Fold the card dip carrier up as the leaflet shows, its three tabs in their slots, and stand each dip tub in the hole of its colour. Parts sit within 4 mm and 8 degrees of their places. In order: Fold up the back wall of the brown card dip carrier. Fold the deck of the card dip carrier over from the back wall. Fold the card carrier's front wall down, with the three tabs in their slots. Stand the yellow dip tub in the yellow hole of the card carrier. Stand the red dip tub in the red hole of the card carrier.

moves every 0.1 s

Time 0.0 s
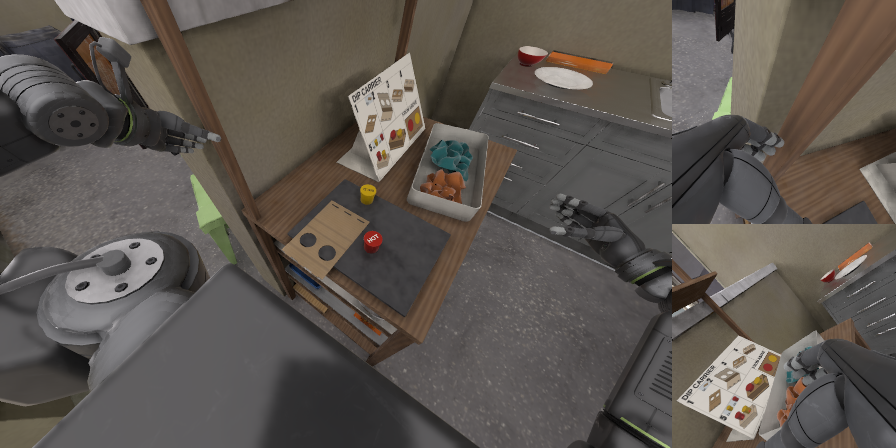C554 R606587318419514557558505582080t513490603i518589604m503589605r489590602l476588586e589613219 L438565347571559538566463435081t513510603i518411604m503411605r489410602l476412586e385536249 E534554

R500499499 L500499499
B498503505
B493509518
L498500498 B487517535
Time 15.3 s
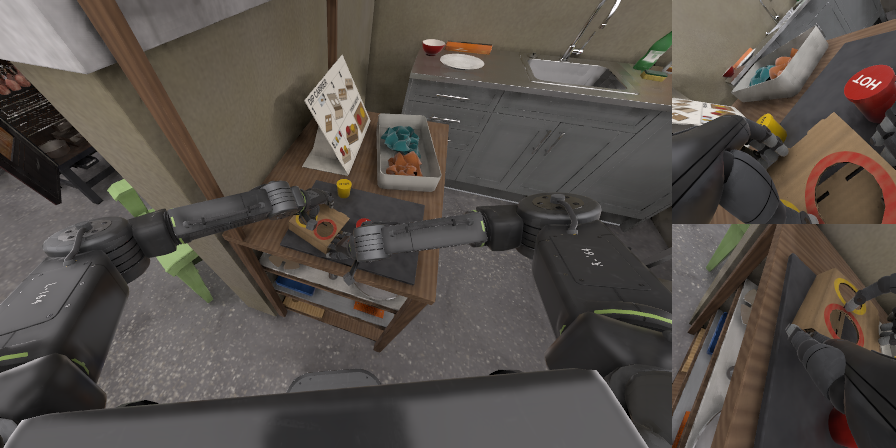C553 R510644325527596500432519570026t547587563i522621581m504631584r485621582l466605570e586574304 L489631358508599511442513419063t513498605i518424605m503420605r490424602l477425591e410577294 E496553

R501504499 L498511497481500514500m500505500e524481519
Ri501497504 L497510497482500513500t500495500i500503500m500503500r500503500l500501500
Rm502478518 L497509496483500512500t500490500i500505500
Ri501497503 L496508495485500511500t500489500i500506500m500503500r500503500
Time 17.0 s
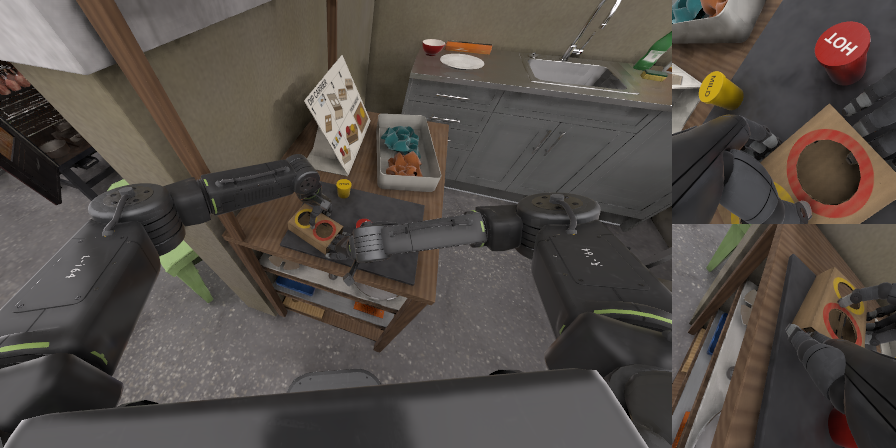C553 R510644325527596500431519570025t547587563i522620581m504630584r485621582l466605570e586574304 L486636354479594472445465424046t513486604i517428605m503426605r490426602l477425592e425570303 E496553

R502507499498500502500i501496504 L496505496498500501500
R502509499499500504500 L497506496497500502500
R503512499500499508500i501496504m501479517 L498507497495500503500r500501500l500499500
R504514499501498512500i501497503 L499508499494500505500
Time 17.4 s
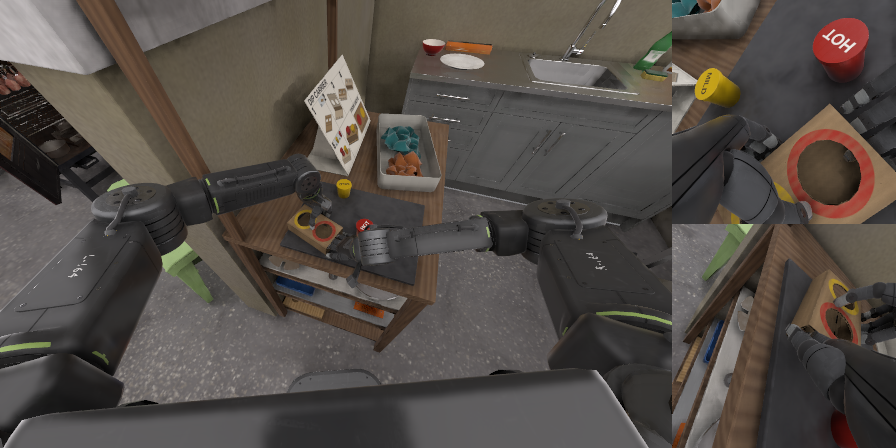C553 R510646325521598503430513570024t547587563i522619582m504629585r485621582l466605570e589576302 L486636353478592469446462425047t513487604i518428605m503426605r490427602l477425592e426570303 E496553

R505516499503498515500i501498503 L500509500493500505500t500499500i500502500
R505517499504498517500 L501509501492500506500i500499500r500499500l500501500
R505516499503498515500 L501507501493500505500t500498500m500499500
Ll499500500
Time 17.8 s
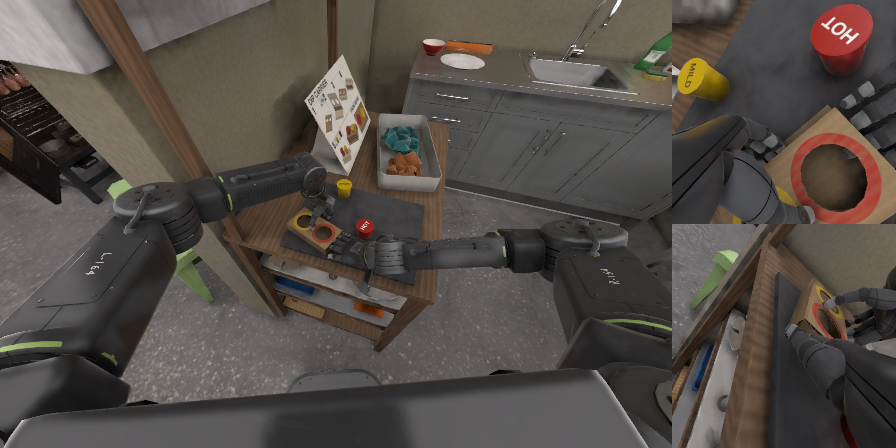C553 R510649326501600509427495568023t547587563i523619584m504628587r485621582l466605570e597580294 L486638353472588461449452429052t513491604i518427605m503426605r490426602l477428592e433570304 E496553

Lr500501500l499499500
Rm501482514 Lr500502500l500502500
R502506498 Lt499495500r500503500l500502500
Ri500499501 L499503499t499494499l500501499
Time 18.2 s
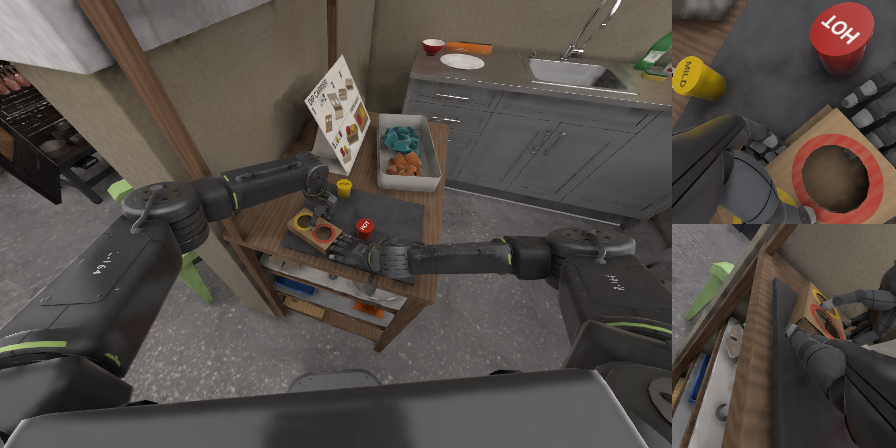C553 R510650326496599510427490567023t547587563i523619584m504627587r485621582l466605570e598582293 L486639354471587460449450430052t514491605i518427605m504426605r490427602l477430593e434571305 E496553

Lt499496500i500503501m500501501r500505500l500500499
Ri500499500 L499503500t499492499i500505500m500502500r500501500l500501499
Ri499500500 L500503501
Ri500501499m500482514 Lt500490499m500501500
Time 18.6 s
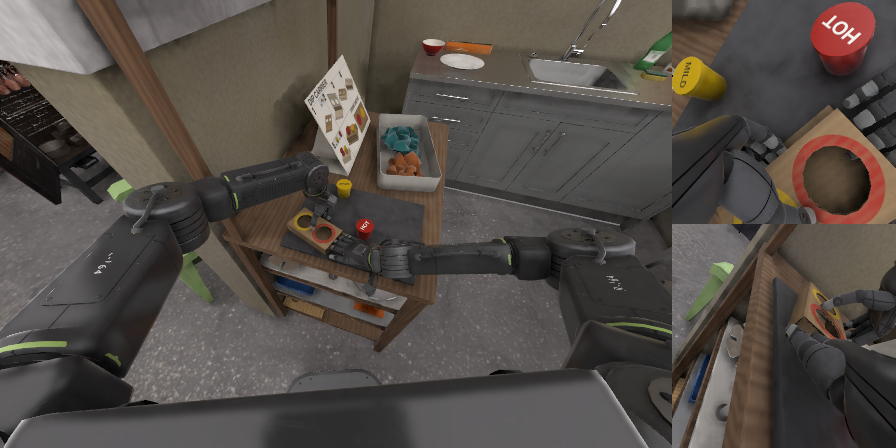C553 R510650326496599510427490567023t547587563i523619583m504628587r485621582l466605570e598582293 L486639354471587460449450429050t514492604i518429605m504428605r489429602l477431592e435571305 E496553

Ri500501499 Lt500491500r500501500
Ri500501499 L500502500t500495500i500501500
Rm501483514 L500502501502500499500t500501500i500499500r500499500
L500502501504500498500m500498500l500499500
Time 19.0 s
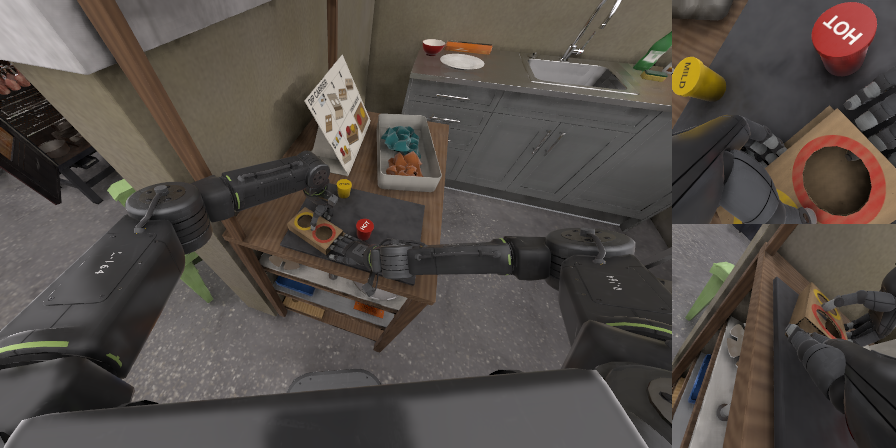C553 R510650326496599510427490567024t547587563i523620582m504628586r485621582l466605570e598582293 L487639354471587460449450430051t514493604i518430605m504429605r490429602l477431592e435571305 E496553

Rm501484514 L500501501506500496500t500501500i500497500m500497500r500497500l500498500
L500500501507500495500t500499500i500498500m500498500r500499500l500499500
Rm500483515 L501500501508500494500t500499500i500496500m500497500r500498500l500498500
Rm500483515 L500499501508500494500t499502500i500492500m500494500r500495500l500494500
